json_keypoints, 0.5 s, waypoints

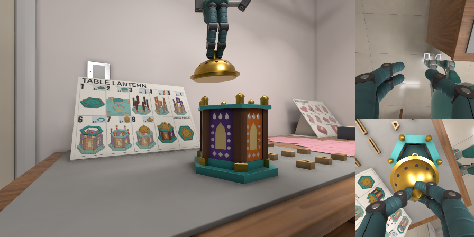R 484 -272 282, 1 1 -100, -91 42 -1, 1, tips 0 -10 145, 12 8 146, -12 9 147. L 327 324 235, 0 0 -100, 0 -100 0, 35, tips 0 27 145, 12 -25 146, -12 -25 146. Base. Head -25 0. Camera 180 -37 125, 91 -42 0, -42 -91 0
{"right": {"points": [483.1, -272.5, 402.0, 494.0, -276.0, 282.0, 474.9, -267.1, 281.9], "thumb": [0.0, -9.6, 145.0], "index": [11.5, 7.8, 145.9], "middle": [-11.5, 9.4, 147.0]}, "left": {"points": [326.6, 323.8, 355.5, 326.8, 296.1, 235.5, 326.7, 351.2, 235.5], "thumb": [0.0, 26.8, 145.3], "index": [11.5, -25.5, 146.3], "middle": [-11.5, -25.5, 146.3]}, "base": [0.0, 0.0, 0.000], "head": [-0.430, 0.000]}

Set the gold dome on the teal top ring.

{"right": {"points": [468.1, -308.6, 348.1, 478.2, -312.5, 228.1, 459.6, -303.9, 228.1], "thumb": [0.0, -2.5, 141.4], "index": [11.5, 3.4, 143.6], "middle": [-11.5, 1.7, 144.1]}, "left": {"points": [326.7, 323.6, 355.1, 326.8, 295.7, 235.1, 326.8, 351.4, 235.1], "thumb": [0.0, 27.5, 145.3], "index": [11.5, -26.0, 146.1], "middle": [-11.5, -26.0, 146.1]}, "base": [-0.1, 0.0, 0.000]}
